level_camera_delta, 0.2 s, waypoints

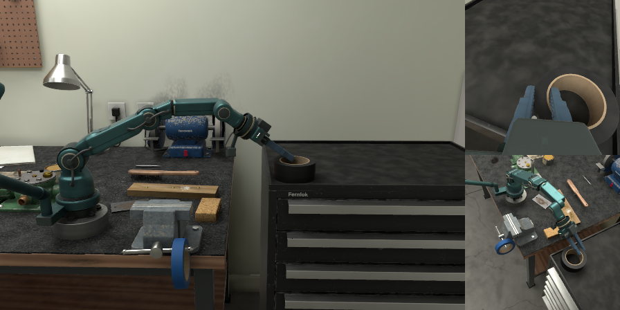R 155 323 1093, 78 59 20, 25 -1 -97, 22. Camera 511, 0 28 96, 100 0 0

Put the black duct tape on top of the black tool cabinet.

R501501500499500499517
